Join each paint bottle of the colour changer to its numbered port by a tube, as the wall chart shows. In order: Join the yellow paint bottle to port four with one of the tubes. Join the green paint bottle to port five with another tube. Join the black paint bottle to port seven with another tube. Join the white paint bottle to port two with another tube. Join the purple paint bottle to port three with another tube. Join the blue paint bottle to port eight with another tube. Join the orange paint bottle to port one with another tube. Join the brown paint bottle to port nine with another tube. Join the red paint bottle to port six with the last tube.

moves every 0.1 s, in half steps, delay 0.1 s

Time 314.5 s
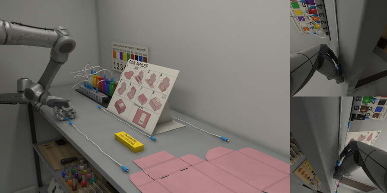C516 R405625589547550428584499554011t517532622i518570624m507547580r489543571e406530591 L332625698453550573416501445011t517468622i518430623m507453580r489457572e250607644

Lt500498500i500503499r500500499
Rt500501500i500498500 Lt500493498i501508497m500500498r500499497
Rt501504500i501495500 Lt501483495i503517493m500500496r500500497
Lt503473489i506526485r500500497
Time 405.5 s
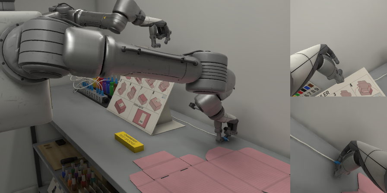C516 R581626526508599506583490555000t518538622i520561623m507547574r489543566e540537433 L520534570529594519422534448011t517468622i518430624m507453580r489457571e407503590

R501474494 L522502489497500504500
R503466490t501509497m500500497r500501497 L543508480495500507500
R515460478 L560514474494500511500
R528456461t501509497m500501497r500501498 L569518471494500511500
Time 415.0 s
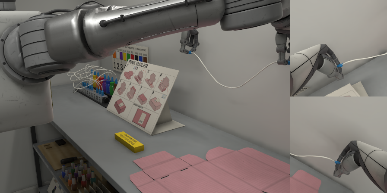C516 R607538475509599506583489555001t518538621i519562624m507548568r489546560e542491379 L543539566500600500419501442000t518461622i519437623m507452568r489454561e434501580

R407496517t499506498 L395490546e405492543
R407500517t499506498 L393500546498502502500e400496538
R405504515t499506498 L393506546e399498532
R405506515t499506498 L393508546500502502500e395498526
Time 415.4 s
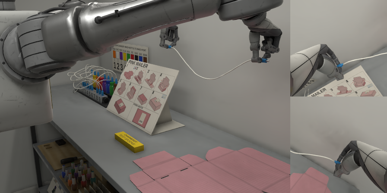C516 R588538479509599506583489555001t518538621i519562624m507548568r489546560e541487376 L521537575501600500418501443000t518461622i519437623m507452568r489454561e411499589

R405506515t499506498 L393508544500502502500
R405508515t499506498 L393512544498502502500
R407514515t499506498 L395520544498502502500
R415522514t499506498 L403526541500502502500
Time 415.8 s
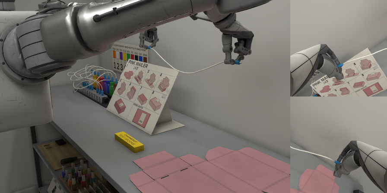C516 R568540482509599507583489555001t518538621i519562624m507548568r489546560e540485378 L499539584501600500417501444000t518461622i519437623m507452568r489454561e387498592

R446518509t499506498 L438518524
Rt499506498 L477506507
Rt499506498 L500500498
Rt499506498
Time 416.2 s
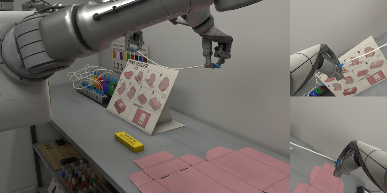C516 R559543484509599506583489555001t518538621i519562624m507548568r489546560e541485380 L488543589501600500417501445000t518461622i519437623m507452568r489454561e379498592

Rt499506498
Rt499506498
R494496497t499506498
R496496497t499506498 L499498496
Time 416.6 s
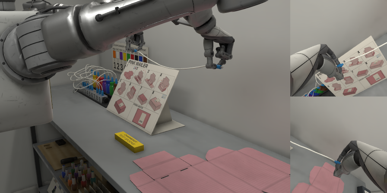C516 R559543484508599506583490555001t518538621i519562624m507548568r489546560e541485380 L489543589500600500417500444000t518461622i519437623m507452568r489454561e379498591

Rt499506498
Rt499506498
Rt499506498 L498498498
Rt499506498
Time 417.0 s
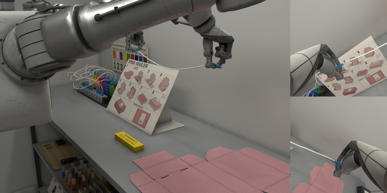C516 R559543484508599506583490555001t518538621i519562624m507548568r489546560e541485380 L489543589500600500417500444000t518461622i519437623m507452568r489454561e379498592

Rt499505498 Le504510503
Rt499505498i501493497 Le509538507
Rt499506498 Le515562510
Rt499506498 Le521574509
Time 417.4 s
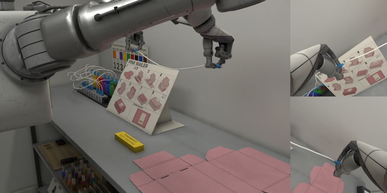C516 R559542484508599506583490555001t518538621i519561624m507548568r489546560e541485380 L489543589500600500417500445000t518461622i519437623m507452568r489454561e380505593

Rt499506498i501494497e502504502 Le525578508
Rt499506498e502502502 Le532584504
Rt499506498 Le538590499
Rt499506498 L499498496e547592495
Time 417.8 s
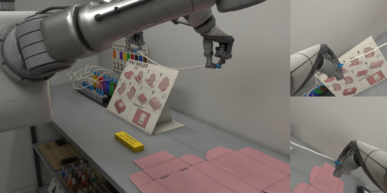C516 R559543484508599506583490555001t518538621i519561624m507548568r489546560e541485380 L489543589500600500417500445000t518461622i519437623m507452568r489454561e385522593

Rt499506498 Le552592489
Rt499506498 Le559596482
Rt499506498 Le566594475
Rt499506498 Le556568478
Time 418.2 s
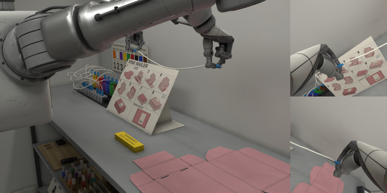C516 R559543484508599506583490555001t518538621i519561624m507548568r489546560e541485380 L489543589501600500417500444000t518461622i519437623m507452568r489454561e395542590

Rt499506498
Rt499506498
Rt499506498 L498498498
Rt499506498
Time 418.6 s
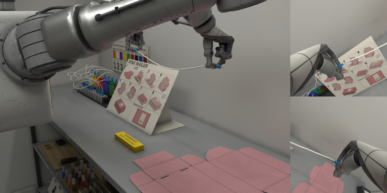C516 R559543484508599506583490555001t518538621i519561624m507548568r489546560e541485380 L489543589500600500417500444000t518461622i519437623m507452568r489454561e398545589

Rt499506498
Rt499506498
Rt498506498
Rt498506498 B500503500
Rt498506498 B499509500
Rt498506498 B497516500
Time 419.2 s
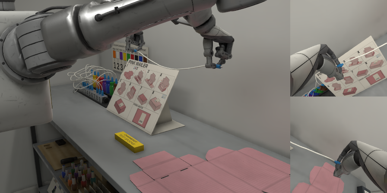C516 R559543484508599506583490555001t518538621i519561624m507548568r489546560e540485381 L489543589500600501417500444000t518461622i519437623m507452568r489454561e397545590

Rt498506498 B495524500
Rt498506498 B495531500
Rt498506498 B494537500
Rt498506498 B493543500
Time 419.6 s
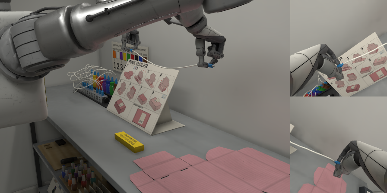C516 R551542492508599506583490555001t518538621i519561624m507548568r489546560e531485390 L481542597500600501417500444000t518461622i519437623m507452568r489454561e388545599

Rt498506498 B491550500
Rt498506498 B491555500
Rt498506498 L494498501 B490559500
Rt498506498 B489563500
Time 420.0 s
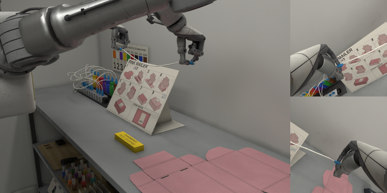C516 R536543508508599506583490555001t518538621i519561624m507548568r489546560e515485406 L466543613500600501417500445000t518461622i519437623m507452568r489454561e373545616

Rt498506498 B489567500
Rt498506498 B489570500
Rt498506498 B488571500
Rt498506498 B487573500
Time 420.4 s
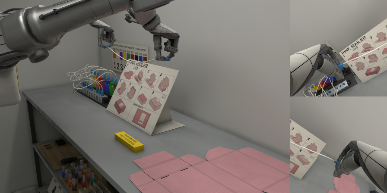C516 R516543530508599506583490555001t518538621i519561624m507548568r489546560e495485428 L446543634500600500417500444000t518461622i519437623m507452568r489454561e352545637

Rt498506498 B487573500
Rt498506498 B488573500
Rt498506498 B488572500
Rt498506498 B488571500
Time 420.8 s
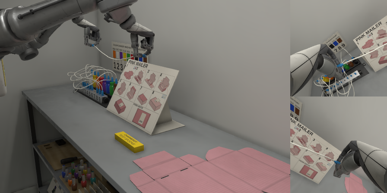C516 R494542552508599506583490555001t518538621i519561624m507548568r489546560e474485451 L424543657500600500417500445000t518461622i519437623m507452568r489454561e331545660

Rt498506498 B489568500
Rt498506498 B489565500
Rt498506498 B490561500
Rt498506498 B490556500
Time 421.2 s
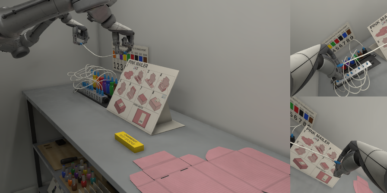C516 R475543574508599506583490555001t518538621i519561624m507548568r489546560e455485471 L405543679500600500417500445000t518461622i519437623m507452568r489454561e312545680

Rt498506498 B491551500
Rt498506498 B492546500
Rt498506498 B494540500
Rt498506498 B495533500
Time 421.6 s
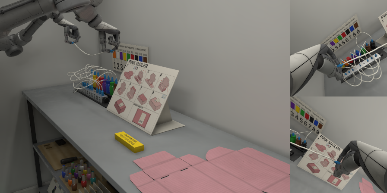C516 R461542588509599506583490555001t518538621i519561624m507548568r489546560e444485483 L392543692500600500417500445000t518461622i519437623m507452568r489454561e301545692

Rt498506498 B496526500
Rt498506498 B496519500
Rt498506498i501493497 B498512500
Rt498506498
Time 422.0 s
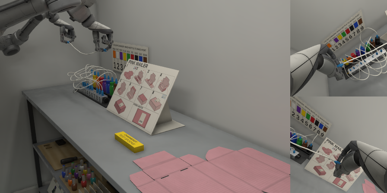C516 R453543597508599506583490555001t518538621i519561624m507548568r489546560e435485492 L383543702500600500417500445000t518461622i519437623m507452568r489454561e292545702

Rt498506498
Rt498506498
Rt498506498
Rt498506498
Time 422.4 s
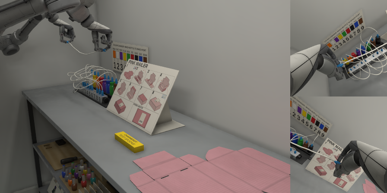C516 R453543597508599506583490555001t518538621i519561624m507548568r489546560e435485493 L383543702500600500417500445000t518461622i519437623m507452568r489454561e292545702

Rt498506498
Rt498506499
Rt498506499
Rt498506498
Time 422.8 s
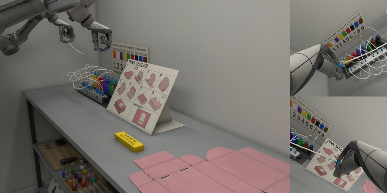C516 R453543597508599506583490555001t518537622i519561624m507548568r489546560e435485493 L383543702500600500417500445000t518461622i519437623m507452568r489454561e292545702

Rt498506498
Rt498506498
R488518496t498506498 L488518496e477498503
R471556492500500502500t498506498 L471556492e443508502
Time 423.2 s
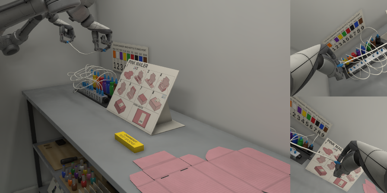C516 R453543597508599506583490555001t518537622i519561624m507548568r489546560e435485493 L383543702500600500417500445000t518461622i519437623m507452568r489454561e290545702

R457584488498500502500t498506498 L457584488e424532495
R453592487498500502500t498506498 L453592487
R455592488497500504500t498506498 L455592488
R458594486497500504500t498506498 L455592488
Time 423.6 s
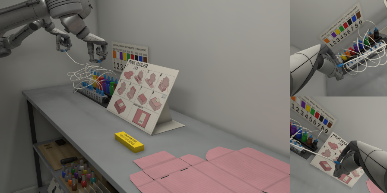C516 R445560595507600505583492555001t518537622i519561624m507548568r489546560e437492495 L375560700500600501417500445000t518461622i519437623m507452568r489454561e274553700

R456594486t498506498 L456594486
R454592485498500502500t498506498 L454592485e443564462
R454590485497500504500t498506498i501494497 L453592487e443564458
R454590485497500504500t498506498 L451592487
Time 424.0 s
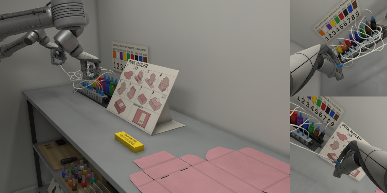C516 R435581592505600503583494555001t518537622i519561624m507548568r489546560e440503499 L365580697500600500417500445000t518461622i519437623m507452568r489454561e260565692

R452592485497500504500t498506498 L452590485
R452592485t498506498 L452590485
R454588485498500502500t498506498 L454588485
R456582486497500504500t498506498 L456584486
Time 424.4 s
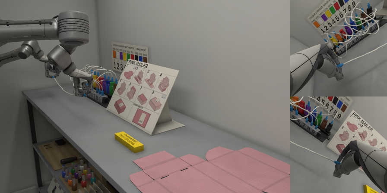C516 R425600590502600501583497555001t518537622i519561624m507548568r489546560e442517505 L355600695500600500417500445000t518461622i519437623m507452568r489454561e247573683

R459576488t498506498e501554524 L457578488
R463570489t498506498 L463570489
R471560492500500502500t498506498 L471560490
R479550491t498506498 L479550493
